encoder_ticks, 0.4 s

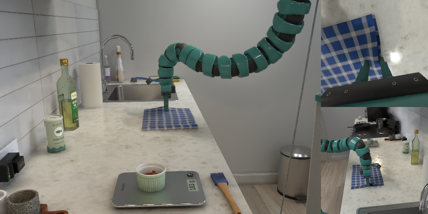R joints 108 12 -29 17 -48 -38 -43, 239 -724 930, -1 -1 -100, -71 -70 1, 29. Torso joints 813. Camera 1352 334 1327, -69 -68 -25, -70 72 -2
3282,2187,1718,2241,1502,1621,1559,29,813

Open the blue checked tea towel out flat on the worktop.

3271,2183,1717,2245,1490,1621,1556,14,813
